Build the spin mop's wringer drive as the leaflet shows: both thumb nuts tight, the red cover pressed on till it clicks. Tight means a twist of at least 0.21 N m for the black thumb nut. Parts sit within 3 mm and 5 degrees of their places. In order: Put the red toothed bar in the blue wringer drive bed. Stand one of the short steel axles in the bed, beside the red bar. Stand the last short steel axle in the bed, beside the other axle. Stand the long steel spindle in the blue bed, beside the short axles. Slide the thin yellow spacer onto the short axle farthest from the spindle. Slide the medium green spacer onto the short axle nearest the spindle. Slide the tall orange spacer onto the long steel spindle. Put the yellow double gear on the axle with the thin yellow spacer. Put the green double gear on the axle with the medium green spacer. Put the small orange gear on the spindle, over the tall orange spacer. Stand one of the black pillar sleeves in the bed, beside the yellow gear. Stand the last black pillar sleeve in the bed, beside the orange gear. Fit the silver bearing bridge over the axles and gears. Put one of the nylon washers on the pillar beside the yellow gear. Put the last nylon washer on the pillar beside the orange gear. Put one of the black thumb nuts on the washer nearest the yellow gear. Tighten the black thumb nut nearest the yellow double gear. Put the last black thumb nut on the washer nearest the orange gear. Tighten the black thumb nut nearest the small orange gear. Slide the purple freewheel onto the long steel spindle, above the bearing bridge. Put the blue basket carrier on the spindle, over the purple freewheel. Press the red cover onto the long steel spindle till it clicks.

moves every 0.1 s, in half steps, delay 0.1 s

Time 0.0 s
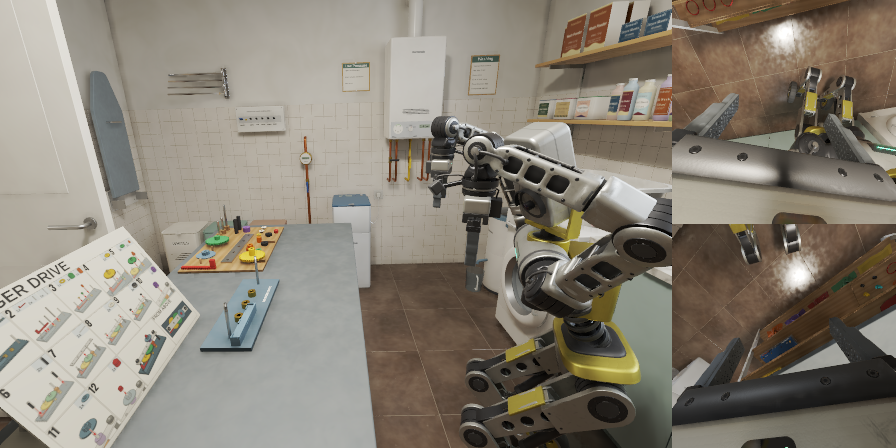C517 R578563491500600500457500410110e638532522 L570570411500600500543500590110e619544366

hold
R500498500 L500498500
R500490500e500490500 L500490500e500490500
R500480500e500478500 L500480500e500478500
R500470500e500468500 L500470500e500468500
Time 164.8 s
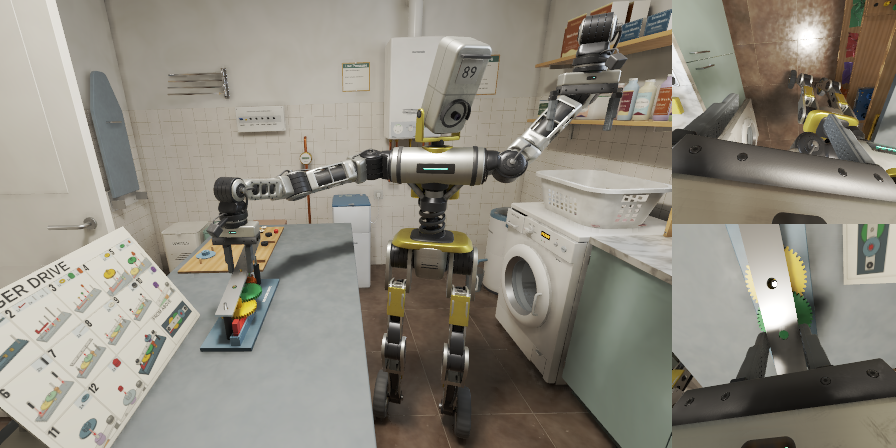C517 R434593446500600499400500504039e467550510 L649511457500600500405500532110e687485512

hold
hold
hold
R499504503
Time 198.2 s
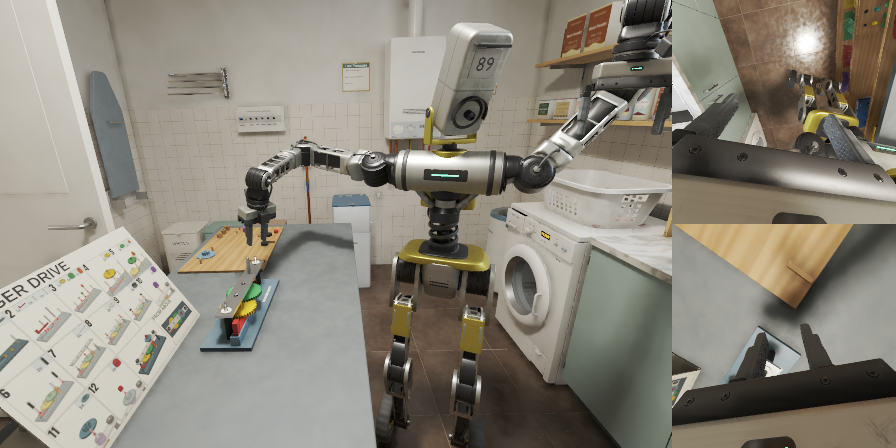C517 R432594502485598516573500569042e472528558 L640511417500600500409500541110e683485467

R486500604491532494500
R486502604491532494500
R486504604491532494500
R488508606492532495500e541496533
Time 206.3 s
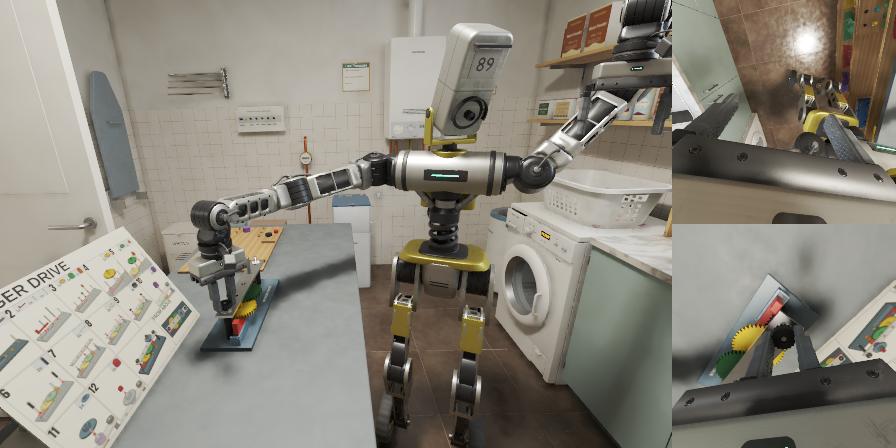C517 R432600414500600500428500431026e469549476 L640511418500600500409500541110e683485467

R502502499500602500500
R502502499500604500500
R501502497500604500500
R499502498500604500500
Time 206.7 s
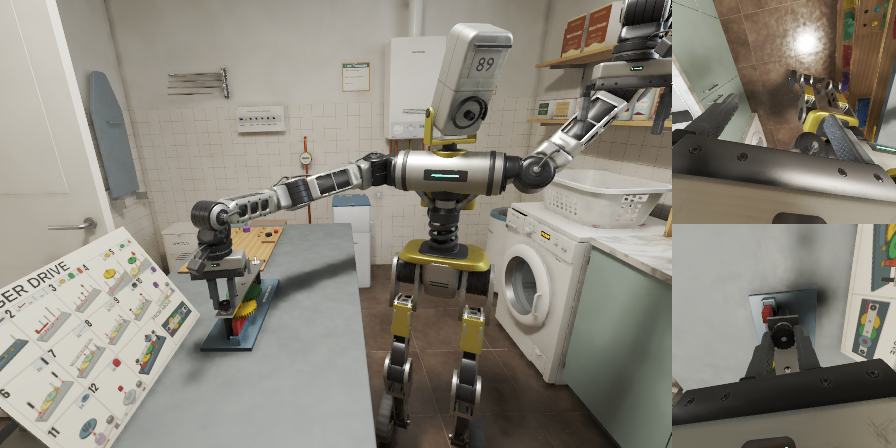C517 R432600414500600500400500501026e469549476 L640511418500600500409500541110e683485467

R499504498500604500500
R499504498500604500500
R499504498500604500500
R499502498500604500500
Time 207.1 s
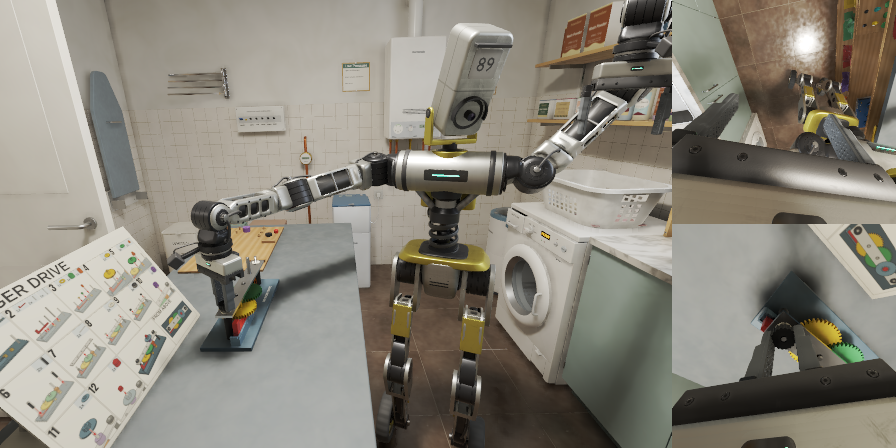C517 R433600414500600500429500570026e470550476 L640511418500600500409500541110e683485468

R499502498500604500500
R499502498500604500500
R497502499500604500500
R497502499500604500500
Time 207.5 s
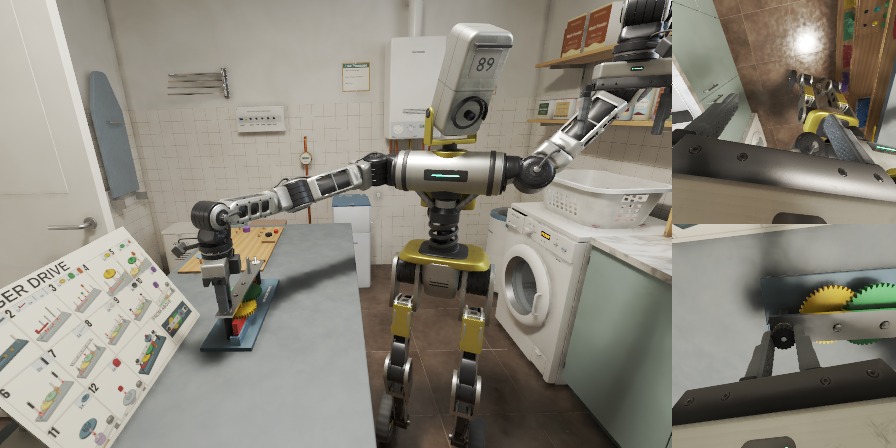C517 R433600414500600500498500600026e470550475 L640511417500600500409500541110e683485467

R498504501500604500500
R498504501500604500500
R498504501500604500500
R498502501500606500500e505514497
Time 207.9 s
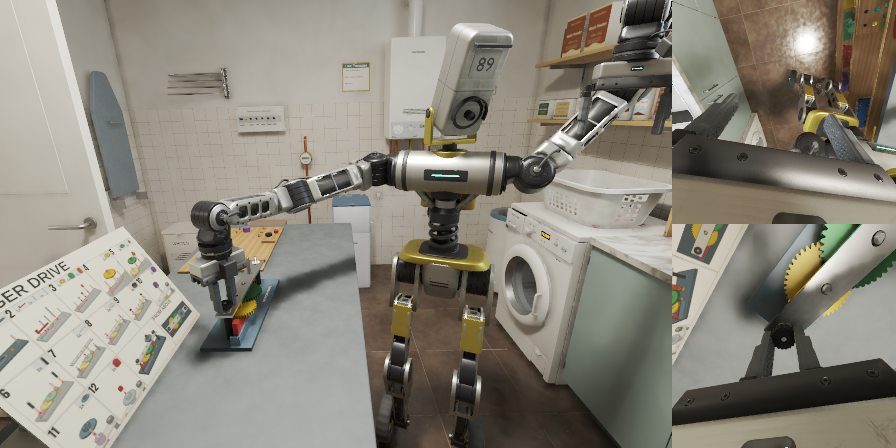C517 R433600414500600500568500573026e470551475 L640511417500600500409500541110e683485467

R498502501500606500500
R499502503500604500500
R499502503500596500500
R499502503502562499500
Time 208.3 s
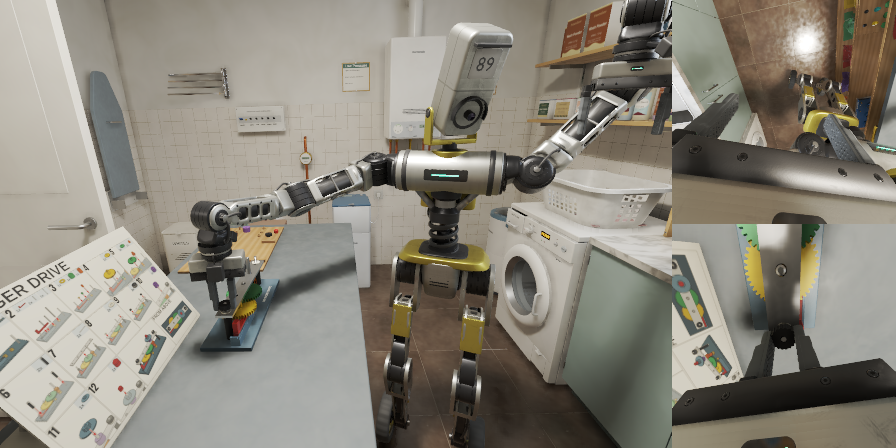C517 R432600414500600500600500505026e471553475 L640511417500600500409500541110e683485467

hold
hold
hold
R501502502500500500510
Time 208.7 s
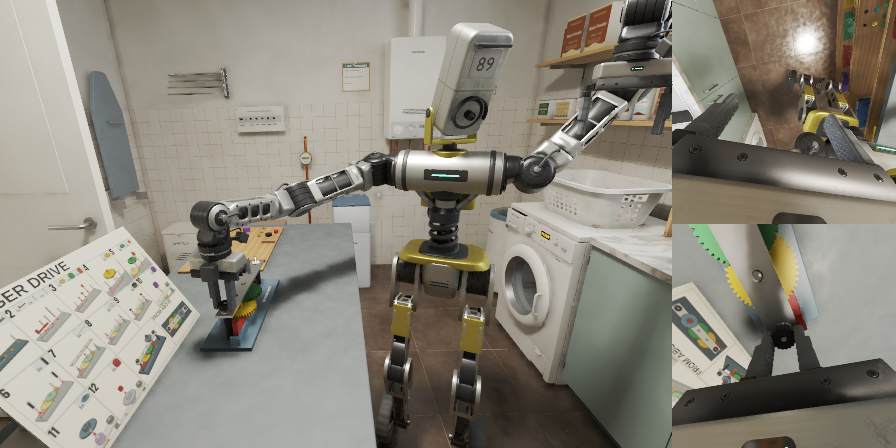C517 R432600414500600500597500478026e471553474 L640511417500600500409500541110e683485468

hold
hold
R500500500
R500500500500474500500
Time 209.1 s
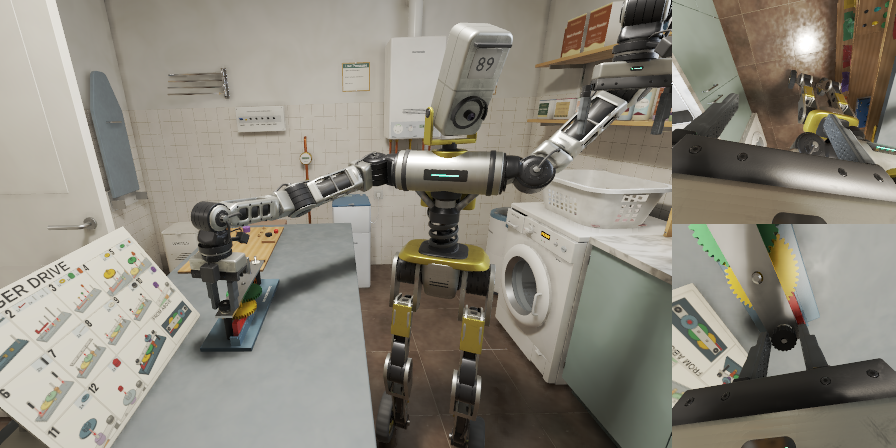C517 R432601414500600500597500477036e471553475 L640511417500600500409500541110e683485467

R500500500500432500500
R500500500500402500500
R500500500500390500500
R498500501500388500500
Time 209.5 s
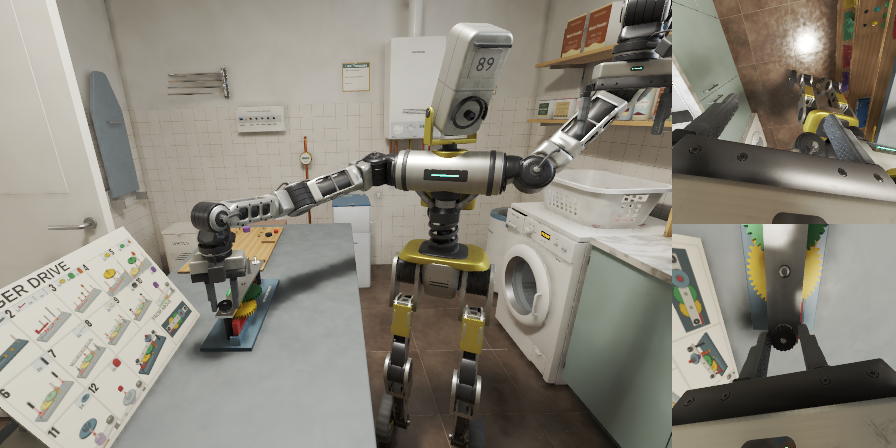C517 R433601414501600500595500530036e471553475 L640511417500600500409500541110e683485467

R498500501500390500500
R500500500500390500500
R500498500500390500500
R500498500498390501500
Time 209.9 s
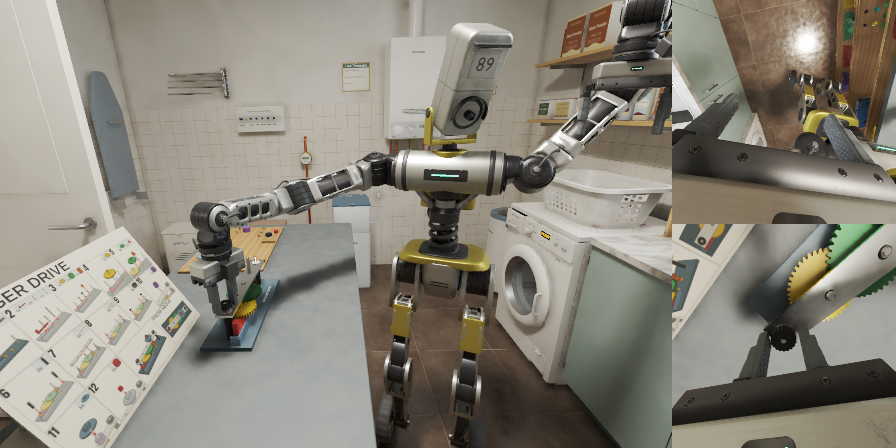C517 R432601414500600500543499590036e470552475 L640511417500600500409500541110e683485467

R500500500498388501500
R500502500500388500500
R499500498500390500500
R501500497500390500500
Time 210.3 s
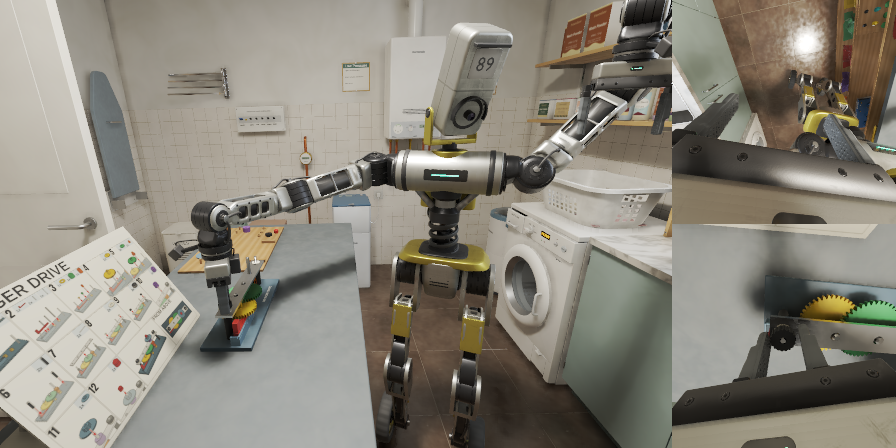C517 R432601414500600500463500593036e470551476 L640511417500600500409500541110e683485467

R500500500500390500500
R500500500500390500500
R500500500500388500500
R500500500500388500500
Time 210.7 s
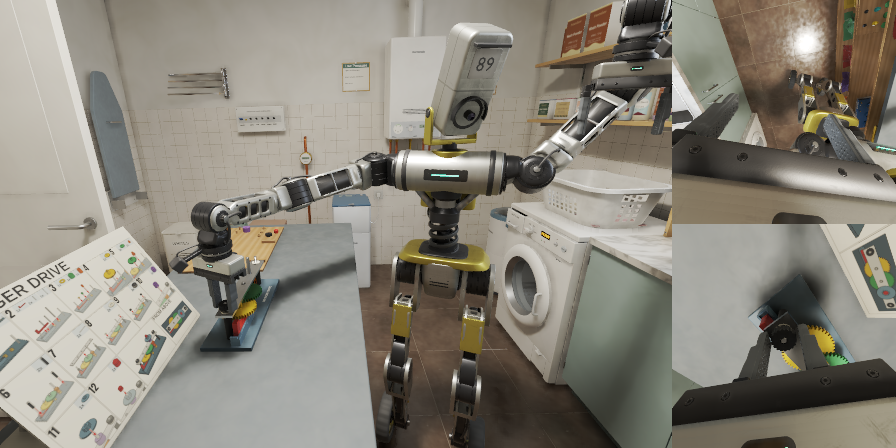C517 R432601414500600500407500536036e470550476 L640511417500600500409500541110e683485467

R500500500500390500500
R500500500500390500500
R500500500500390500500
R500500500499390498500
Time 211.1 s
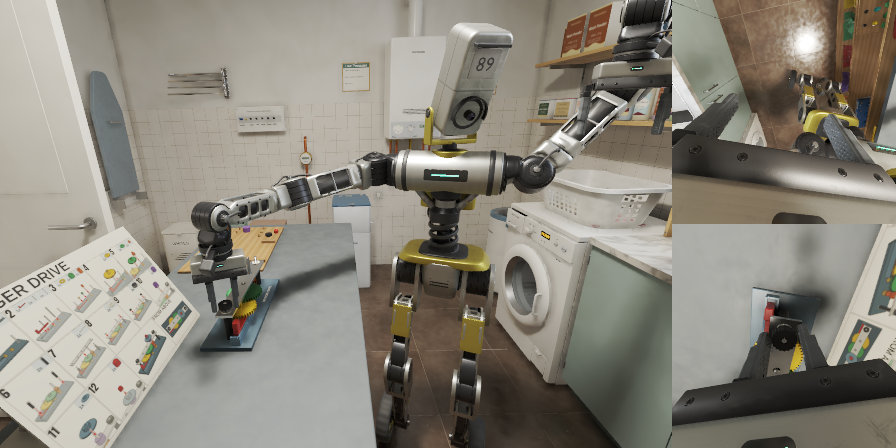C517 R432601414500600500410500456036e469549476 L640511417500600500409500541110e683485467

R500500500500390500500
R498500501500390500500
R500498500500388500500
R500500500500388500500
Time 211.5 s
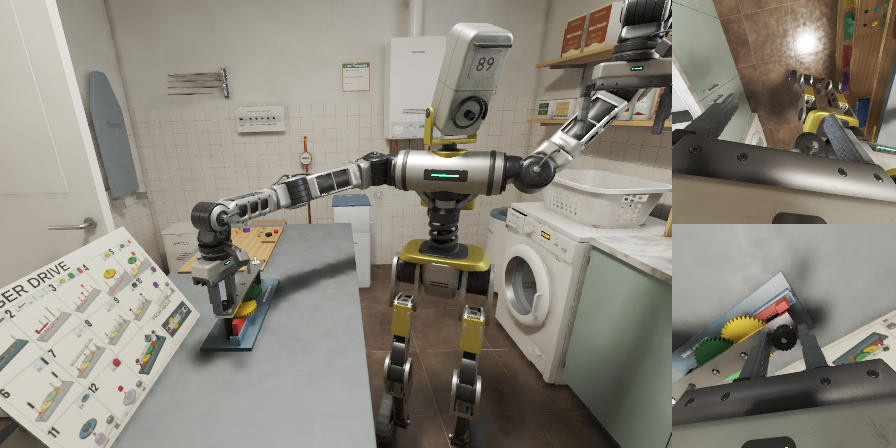C517 R432601414500600500470500404036e469548476 L640511417500600500409500541110e683485467

R500500500500390500500
R500500500500390500500
R500500500500390500500
R500500500500414500500
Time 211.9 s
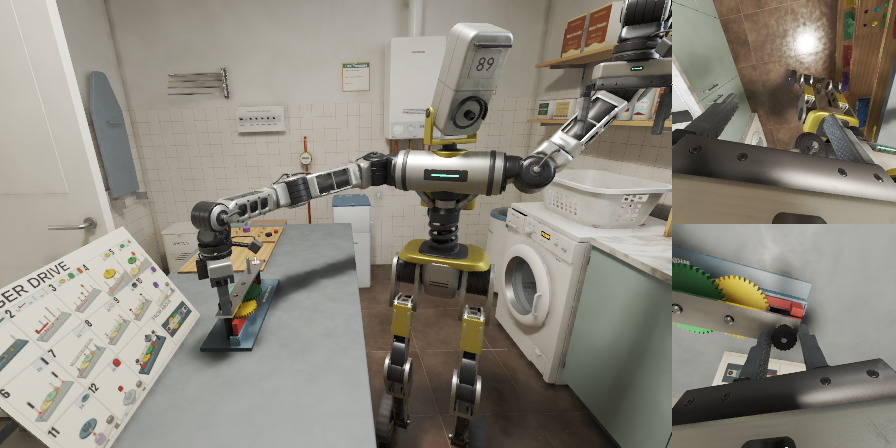C517 R432601414500600500550500413036e469548477 L640511417500600500409500541110e683485467

R500500500500456500500
hold
hold
R500500500500502500464
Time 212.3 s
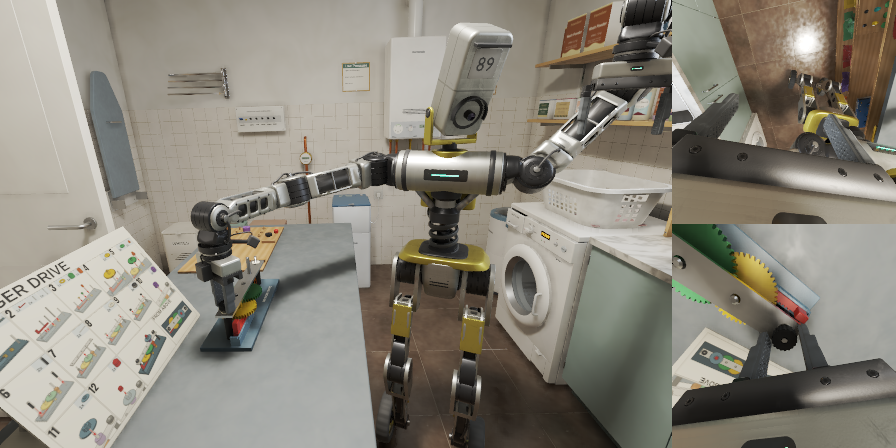C517 R432601414500600500573500432036e469547477 L640511417500600500409500541110e683485467

hold
hold
R500500500
R500500500500508500500
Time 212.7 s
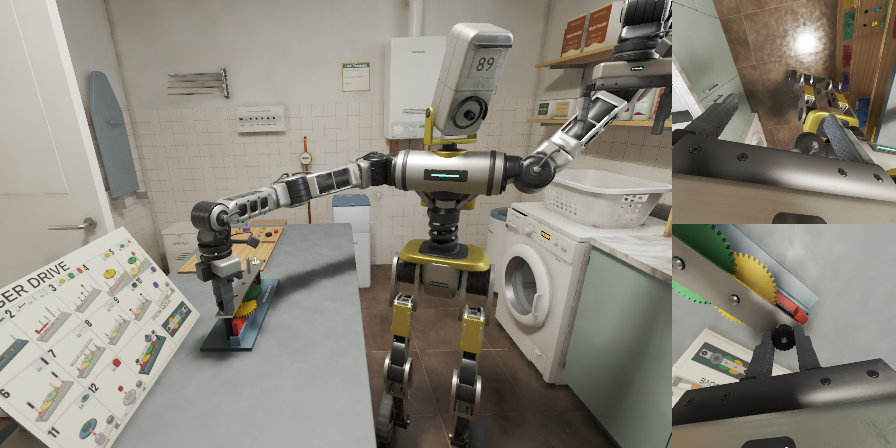C517 R432601414500600500573500431026e469547477 L640511417500600500409500541110e683485467

R500500500500546500500
R500500500500586500500
R500500500502606499500
R500500500502610499500
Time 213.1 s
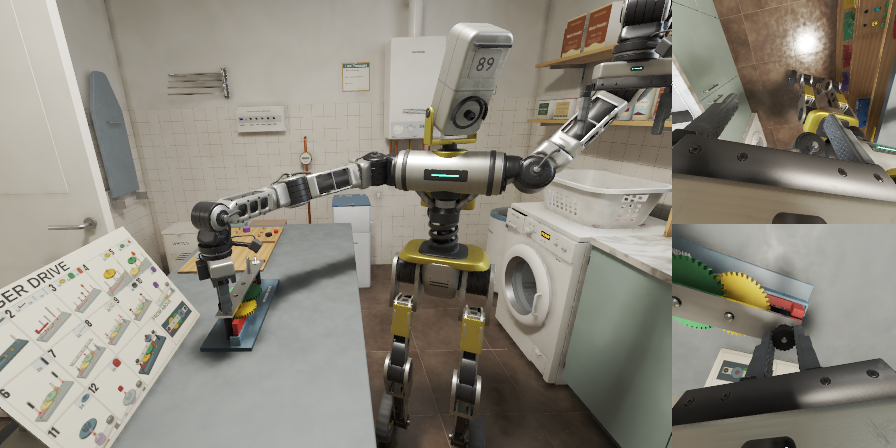C517 R432601414500600500538500407026e469548477 L640511417500600500409500541110e683485467

R500500500500610500500e502510499
R500500500500610500500
R500500500500612500500
R500500500500612500500
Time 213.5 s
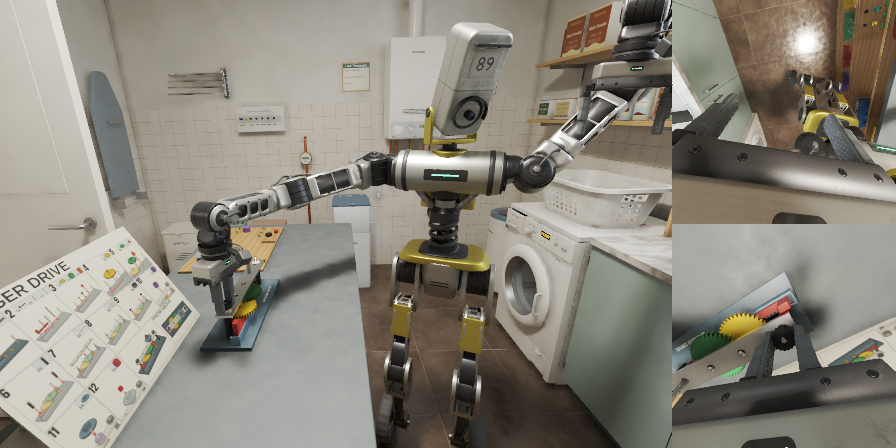C517 R432601414500600500458500409026e469549476 L640511417500600500409500541110e683485467

R500500500500610500500
R500500500500610500500
R500500500502612499500
R500500500502612499500
